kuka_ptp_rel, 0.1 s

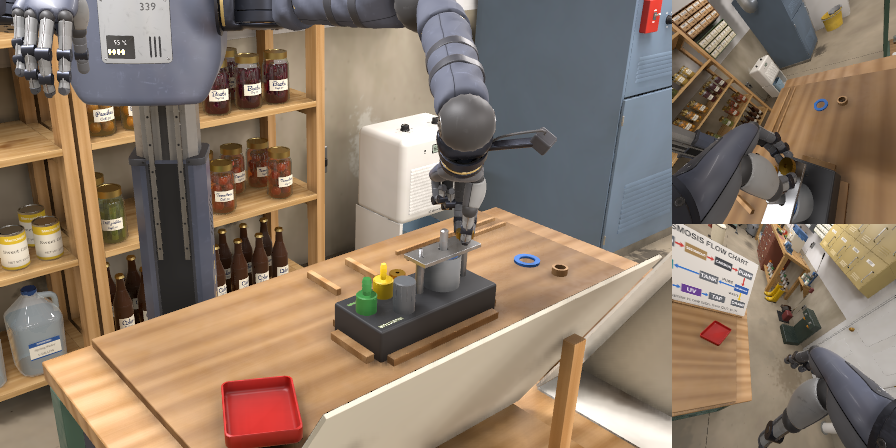R joints 113 21 -88 105 -103 91 -96, 507 -4 1224, 0 0 -100, 100 0 0, 96, tips 15 -12 123, 21 106 124, 4 106 125, -13 107 122, -28 104 102. L joints 99 54 -127 60 105 -104 172, 466 531 978, 0 0 -100, 99 -15 0, 18, tips 15 -30 124, 24 -62 125, 6 -63 125, -10 -43 56, -22 -42 51. Torso joints 762. Base. Camera 1510 294 1445, -92 4 -40, 4 100 0

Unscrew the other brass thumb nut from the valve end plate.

L: PTP_REL {A1 0.41, A2 0.28, A3 -0.18, A4 1.40, A5 -1.40, A6 0.35, A7 -1.43}
L: GRIP(18.8)
L: SET_thumb({thumb_x -0.5, thumb_y 4.3, thumb_z 1.0})
L: SET_index({index_x 0.6, index_y -2.7, index_z 0.5})
L: SET_middle({middle_x 0.0, middle_y -2.0, middle_z 0.5})
